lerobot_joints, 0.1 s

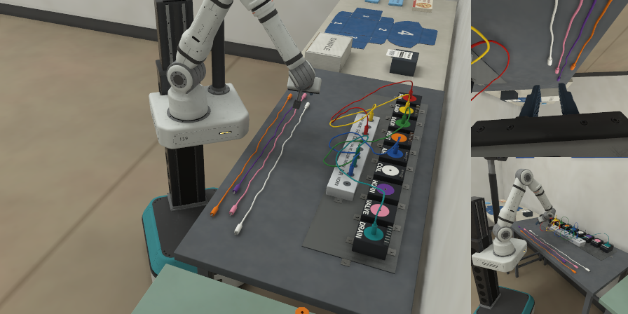R joints -51 21 123 57 61 42, 186 416 132, -63 38 -67, -51 -86 0, 29. Torso joints 479. Base. Camera 1651 -252 994, -78 21 -59, 26 96 0
{"j1.pos": -51.1, "j2.pos": 20.8, "j3.pos": 123.2, "j4.pos": 56.7, "j5.pos": 61.0, "j6.pos": 41.8, "grip.pos": 26, "t1.pos": 478.8, "forward.pos": 0.0, "left.pos": 0.0, "turn_left.pos": 0.0}

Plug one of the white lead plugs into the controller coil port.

{"j1.pos": -54.4, "j2.pos": 25.0, "j3.pos": 129.1, "j4.pos": 72.1, "j5.pos": 56.6, "j6.pos": 31.7, "grip.pos": 26, "t1.pos": 478.9, "forward.pos": 0.0, "left.pos": 0.0, "turn_left.pos": 0.0}
